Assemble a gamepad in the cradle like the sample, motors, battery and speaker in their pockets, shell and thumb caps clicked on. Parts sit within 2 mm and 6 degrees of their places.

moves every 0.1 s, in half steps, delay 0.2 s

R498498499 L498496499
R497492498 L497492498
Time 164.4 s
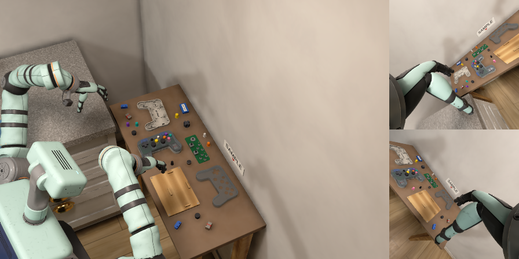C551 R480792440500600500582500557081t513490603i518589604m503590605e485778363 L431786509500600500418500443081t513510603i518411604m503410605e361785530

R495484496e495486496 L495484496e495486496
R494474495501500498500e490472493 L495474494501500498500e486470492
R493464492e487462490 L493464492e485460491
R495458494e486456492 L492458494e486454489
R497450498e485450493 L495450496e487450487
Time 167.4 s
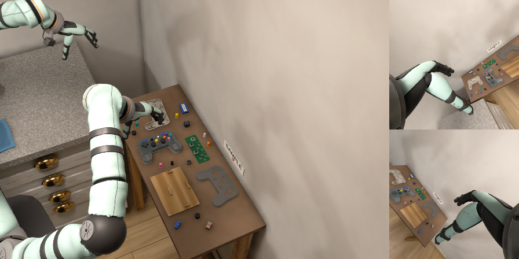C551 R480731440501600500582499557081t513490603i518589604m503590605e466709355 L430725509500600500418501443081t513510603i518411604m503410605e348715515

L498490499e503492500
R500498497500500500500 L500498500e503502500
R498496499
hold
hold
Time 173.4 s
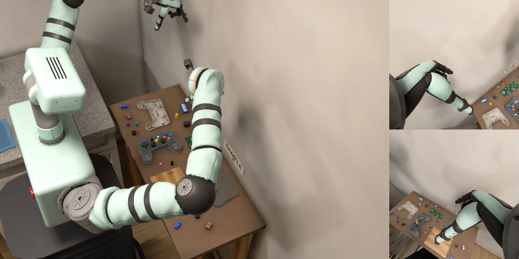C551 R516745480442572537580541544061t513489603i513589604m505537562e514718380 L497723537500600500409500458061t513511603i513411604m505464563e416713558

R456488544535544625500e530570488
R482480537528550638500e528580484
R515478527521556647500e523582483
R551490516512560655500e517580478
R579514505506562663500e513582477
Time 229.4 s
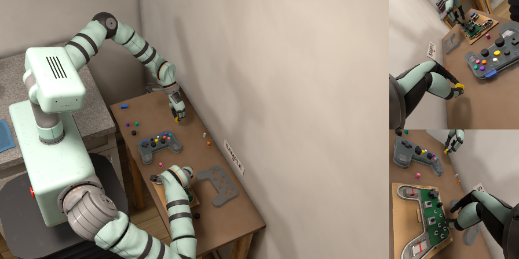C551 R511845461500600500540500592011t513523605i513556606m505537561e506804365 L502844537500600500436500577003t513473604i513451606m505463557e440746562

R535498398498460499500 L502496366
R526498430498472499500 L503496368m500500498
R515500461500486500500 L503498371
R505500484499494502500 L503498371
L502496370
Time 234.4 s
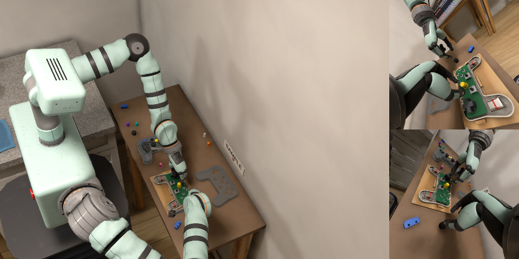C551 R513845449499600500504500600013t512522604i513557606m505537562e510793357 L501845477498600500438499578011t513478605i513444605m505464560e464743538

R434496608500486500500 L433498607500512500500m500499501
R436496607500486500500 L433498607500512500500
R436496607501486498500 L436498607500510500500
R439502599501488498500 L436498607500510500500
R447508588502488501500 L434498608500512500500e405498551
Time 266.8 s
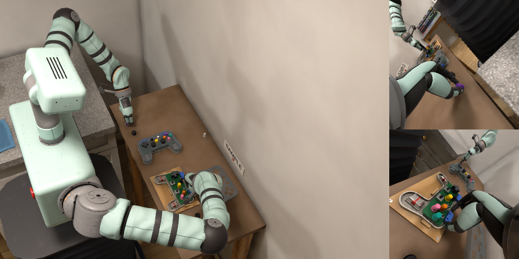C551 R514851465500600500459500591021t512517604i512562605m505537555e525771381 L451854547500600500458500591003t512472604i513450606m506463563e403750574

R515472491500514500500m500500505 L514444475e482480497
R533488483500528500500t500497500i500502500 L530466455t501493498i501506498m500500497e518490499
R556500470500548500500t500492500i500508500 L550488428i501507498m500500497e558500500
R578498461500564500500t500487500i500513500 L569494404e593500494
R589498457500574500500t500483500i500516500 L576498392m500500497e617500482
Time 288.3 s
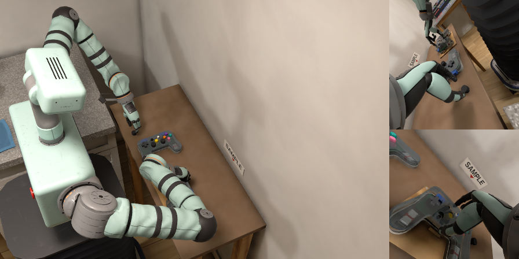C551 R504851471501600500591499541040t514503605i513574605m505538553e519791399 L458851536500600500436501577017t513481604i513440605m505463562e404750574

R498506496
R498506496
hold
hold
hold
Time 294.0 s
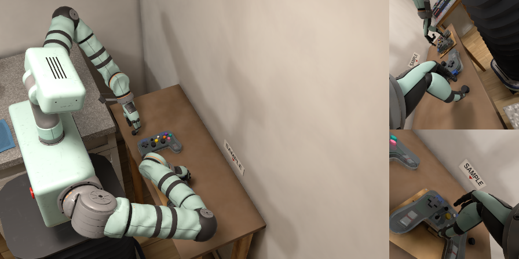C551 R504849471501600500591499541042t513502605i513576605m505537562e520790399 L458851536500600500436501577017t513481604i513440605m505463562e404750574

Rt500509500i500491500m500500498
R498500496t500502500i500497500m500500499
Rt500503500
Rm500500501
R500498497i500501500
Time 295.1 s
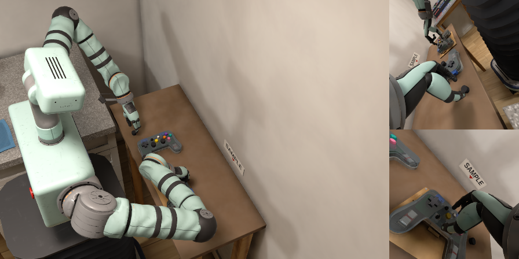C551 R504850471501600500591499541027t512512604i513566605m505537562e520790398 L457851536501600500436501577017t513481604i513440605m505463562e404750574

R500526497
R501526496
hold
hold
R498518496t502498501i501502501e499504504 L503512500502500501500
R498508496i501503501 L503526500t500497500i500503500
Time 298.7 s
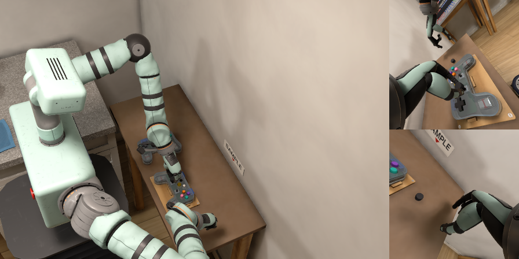C551 R526846424500600500591500541031t513510605i513569605m505537562e512766349 L498846474500600500436500577007t512475605i513449606m506463554e468741529

L496498502
R496496505 L495498504
L496498505
hold
R497498500
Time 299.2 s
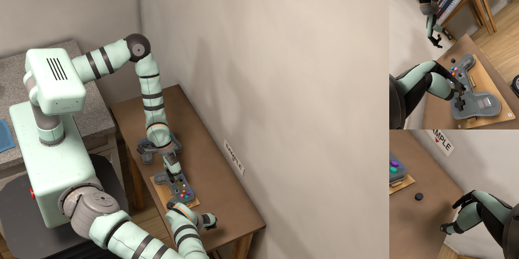C551 R526846424500600500591500541031t513510605i513569605m505537562e513767349 L498846474500600500436500577007t512475605i513449606m506463554e468741529

hold
hold
L498498499
L498500499
L498502499498500499500
L497506500e504508495
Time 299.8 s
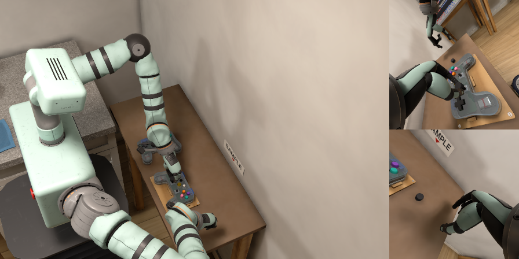C551 R526846424500600500591500541031t513510605i513569605m505537562e513767349 L498847474500600500436500577007t512475605i513449606m506463554e468741529

L497506500e504508495
L497504500
hold
hold
hold
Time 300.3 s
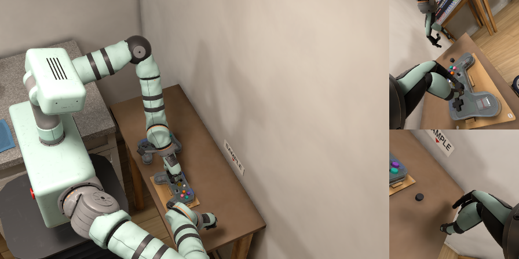C551 R526846424500600500591500541031t513510605i513569605m505537562e513767349 L498848474500600500436500577007t512475605i513449606m506463554e469743529

Lt501496499i501504499
Lt500501500i500501500
L497496500i500499500
Lt500501500i500498500
L496496502t500502500i500498500
L496494502t500503500i500497500
L499490502t500504500i500494500m500501502
L499486502t500502500i499495500m500502503
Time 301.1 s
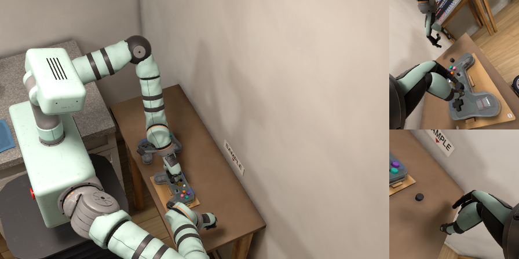C551 R526846424500600500591500541031t513510605i513569605m505537562e513767349 L498848474500600500436500577010t512477605i513446606m506463554e469743529

L497486500i500497500m500501506
L497486500t500495500i500506500m500499506
L497490500t500493500i500508500
L497494500i500508500
Lt501494500i501507500
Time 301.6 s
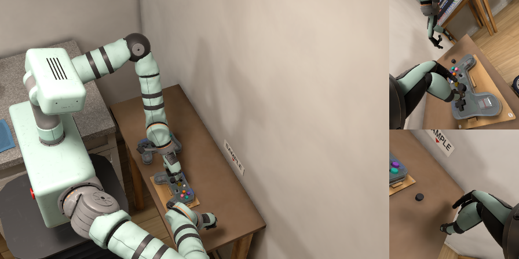C551 R526846424500600500591500541031t513510605i513569605m505537562e513767349 L498845474500600500436500577012t512478605i513444606m506464561e468740529

Lt501495500
L496498502t500495500i500503499
L494500501502500501500t500496499i501506498
Lt500498500i500500499
L497500500i500499500
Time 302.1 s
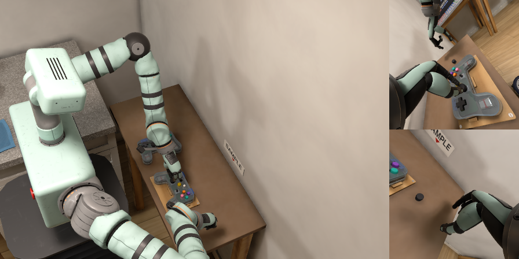C551 R526846424500600500591500541031t513510605i513569605m505537562e513767349 L498845474500600500436500577000t513470605i513453606m506463562e468740528

L499502502
L499506502
L496508502
L496510502
L496514502
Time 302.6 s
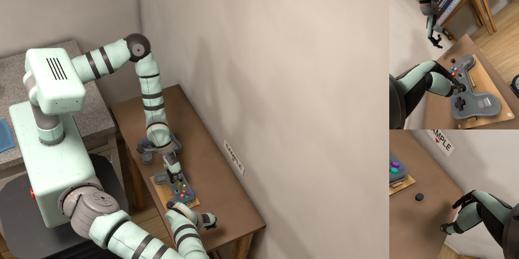C551 R526846424500600500591500541031t513510605i513569605m505537562e513767349 L498846474500600500436500577000t513469605i514453605m506463562e468740528

L498518503
hold
hold
L496510502t500501499i500498501
L496500502i499497501
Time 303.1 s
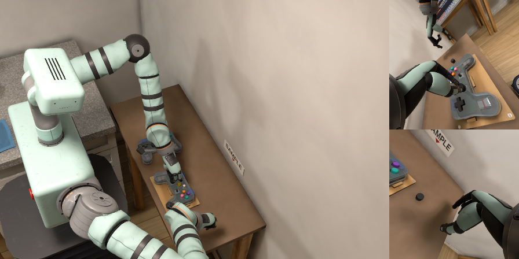C551 R526846424500600500591500541031t513510605i513569605m505537562e513767349 L498846474500600500436500577000t513469605i514453605m506463562e468741529

L495490504t499502499
L496480502t499504500i499494501
L501480496t500508501i499491500
L507488485t500511501i499490500
L522494464i500492499
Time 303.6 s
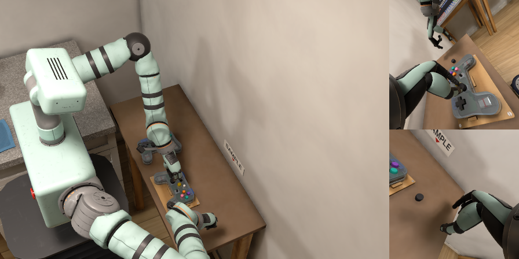C551 R526846424500600500591501541031t513510605i513569605m505537562e513767349 L498844474500600500436500577003t512472604i513449606m506463562e468738528

L541496440
L555500421
L563504412
L560512412
L554520420500500497500
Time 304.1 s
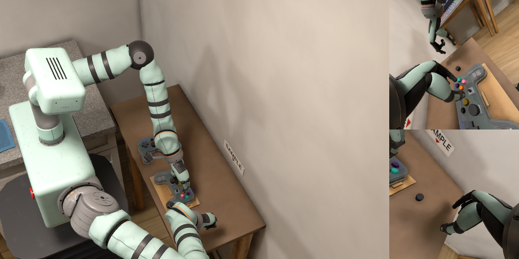C551 R526846424500600500591500541031t513510605i513569605m505537562e513767349 L509844459499600501436499577018t512481605i513440605m506463562e474740510

L537524445
L520522470
L510516487
L500508497
L497502500
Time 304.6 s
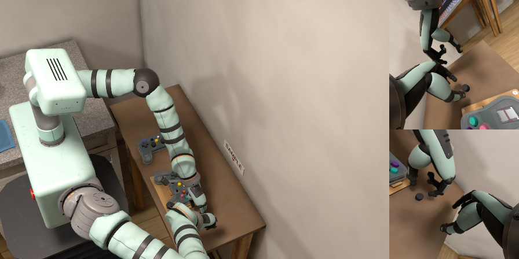C551 R526846424500600500591500541031t513510605i513569605m505537562e513767349 L520849444499600501436499577018t512482605i513440605m506463562e476748497

hold
hold
hold
L496512502
L496526505t501496500i500502500
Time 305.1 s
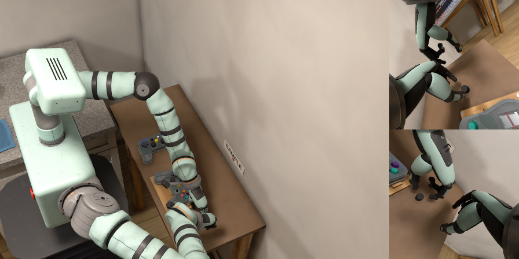C551 R526846424500600500591500541031t513510605i513569605m505537562e513767349 L520851443500600500436500577018t512482605i513440605m506463562e476750496

L498526503t500493500i500507501
L499520502i500509501
L497512500t500494500i500505500
L497504500t500498499i500504499
Lt501494498i501507498m500501499
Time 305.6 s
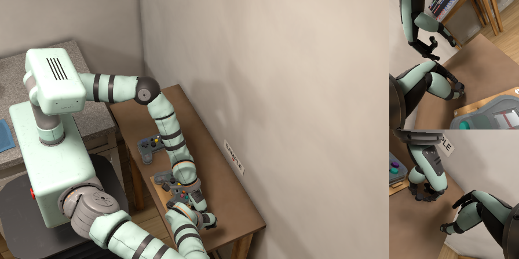C551 R526846424500600500591500541031t513510605i513569605m505537562e513767349 L520857443500600500436500577008t512476605i513446606m506463562e477756497

L496496502t501492497i502510497m500500497
L496486502t501492498
L495470504i501508498m500500497
L486446515m500500497
L474432530
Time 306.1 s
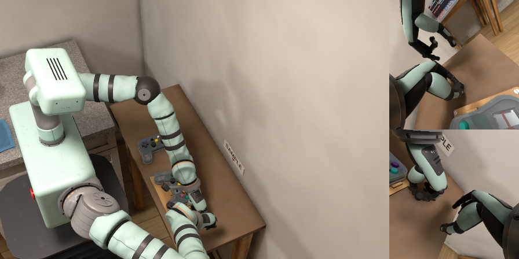C551 R526846424500600500591500541031t513510605i513569605m505537562e513767349 L520855444500600500436500577007t513475604i513448605m506463559e476754497

L455446551m500500497
L440468568
L437486572
L442496569m500500498
L457502550
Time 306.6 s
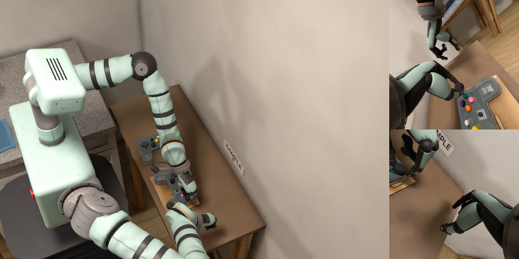C551 R526846424500600500591500541031t513510605i513569605m505537562e513767349 L508844458501600500436500577007t513475604i513448606m506463555e473740513

L474504528
L486506512
L495506504
hold
hold
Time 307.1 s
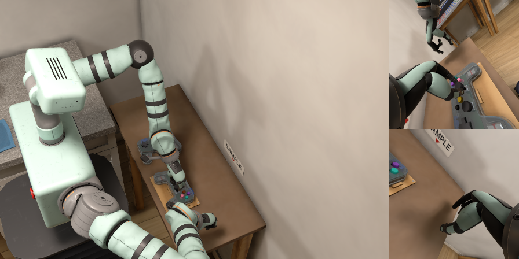C551 R526846424500600500591500541031t513510605i513569605m505537562e513767349 L502845465500600500436500577007t513475604i513448606m506463554e471741521

hold
L499500502
L499504502500500497500
L497506500
L497506500
L497506500
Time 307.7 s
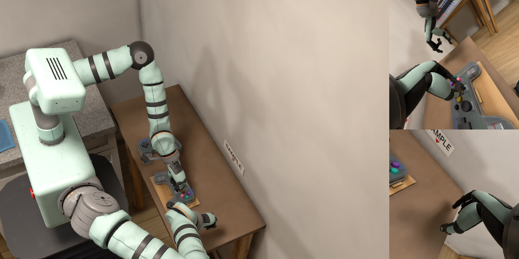C551 R526846424500600500591500541031t513510605i513569605m505537562e513767349 L502847465501600500436500577007t513475604i513448606m506463554e471743522

L497504500
hold
hold
Lt500494499i501506499
Lt500498500i500502500
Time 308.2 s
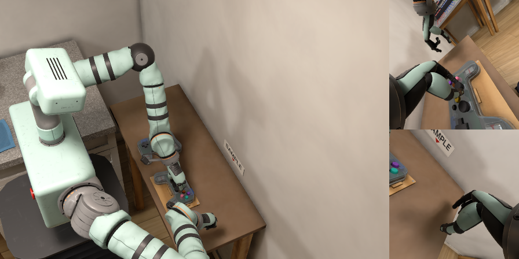C551 R526846424500600500591500541031t513510605i513569605m505537562e513767349 L502848465501600500436500577007t513475604i513448606m506463554e472744522

Lt500501500i500499500
L499496502t500501500
Lt500502500i500498500
L497496500t500502500i500497500
L497490500t500504500i500494500m500500501
L497486500t500503500i500496500m500500503
L497484500m500501506
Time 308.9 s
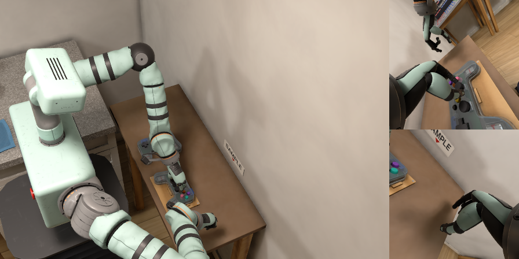C551 R526846424500600500591500541031t513510605i513569605m505537562e513767349 L502848465501600500436500577011t512478605i513445606m506463554e471743522

L497486500t500495500i500506500m499500508
L497490500t500493500i500507500
L497492500i500508499
L496496502t500495500i501507500
Lt500495500
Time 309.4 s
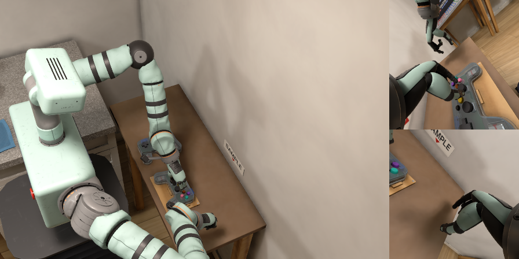C551 R526846424500600500591500541031t513510605i513569605m505537562e513767349 L502845465501600500436500577008t512475605i513447606m505463562e471741522

L496498502499500502500t500497500i500502500
L497498500t501495499i501506498m500500499
L499500502t500498500i500501500m500501500
hold
L497504500i500498500
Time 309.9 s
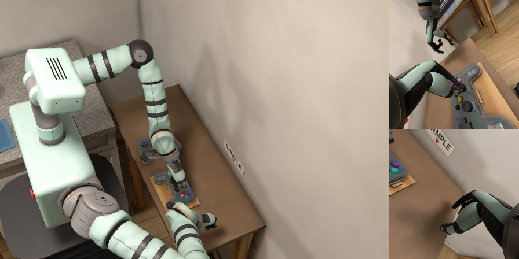C551 R526846424500600500591500541031t513510605i513569605m505537562e513767349 L502845465500600500436500577000t513469604i514454605m505463562e471742522

L497506500
L496508502m500499500
L496512502
L496514502
L496518502
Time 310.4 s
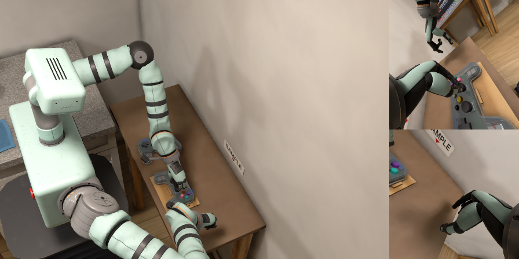C551 R526846424500600500591500541031t513510605i513569605m505537562e513767349 L502846465501600500436501577000t513469605i514453605m505463563e471743522

Li499500501
hold
hold
hold
L498510503t501501500i499497500
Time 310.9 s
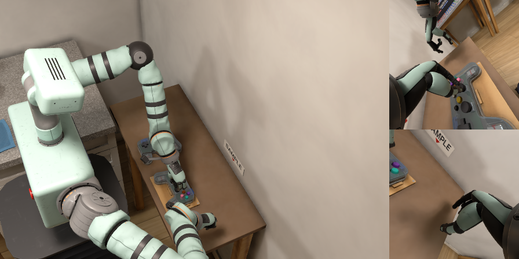C551 R526846424500600500591500541031t513510605i513569605m505537562e513767349 L502846465501600500436501577000t512469605i513453606m505463563e471743522

L498502503
L498490503i499496500
L496478502t501503500i499495500
L496480502500494500500t500508500i499492500
L496488502500486500500t500513500i500488500
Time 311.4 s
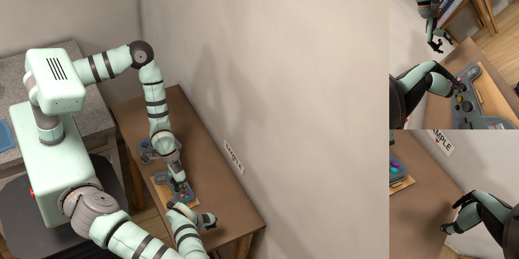C551 R526846424500600500591501541031t513510605i513569605m505537562e513767349 L502844465500600500436500577001t513470605i513450606m505463563e471741522

L496494505500468500500t500516500i500485500
L500496510500448500500t500518500i500483500
L502498514500430500500t500518500i500482500e507490468
L502498514500418500500t500519500i500482500e510498465
L502498514501414498500t500514500i500487500e511524486
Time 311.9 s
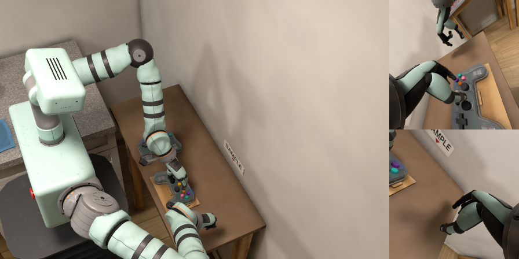C551 R526846424500600500591500541031t513510605i513569605m505537562e513767349 L503843467500600499412500547034t513492605i513428606m505463563e471738518

L501496516501414498500e509536495
L498498516500418500500e509538495
L499498514500428500500e509534489
L500506510502448501500e508526483
L499512504501470498500e506532489
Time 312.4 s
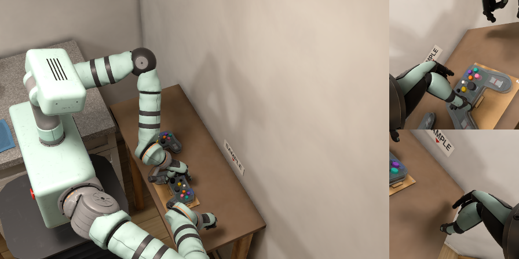C551 R526846424500600500591500541031t513510605i513569605m505537562e513767349 L503843471500600499403500478053t513506605i513417606m505463563e473744516

L499518502501486498500e503538502
L497518500e501536508
L496510502
L498502503
hold
